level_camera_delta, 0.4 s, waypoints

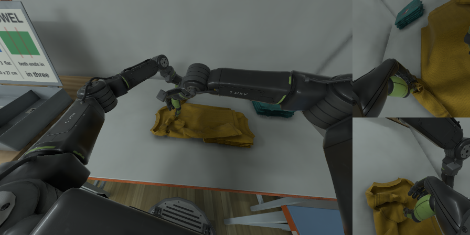R -10 361 374, 1 100 0, -54 1 84, 32, tips 15 23 124, 21 70 125, 4 71 126, -13 71 121, -28 72 109. L 33 419 553, 1 100 0, -97 1 -25, 0, tips 15 -40 125, 21 -52 126, 5 -51 126, -12 -47 121, -28 -49 109. Base. Camera 459, 0 73 68, 100 0 0

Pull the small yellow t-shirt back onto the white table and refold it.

R649472470500538501499t500501500i500499500m500499500r500499500l500499500 L500500500t505465482i498521490m500511494r500500500l500500500 B500500500
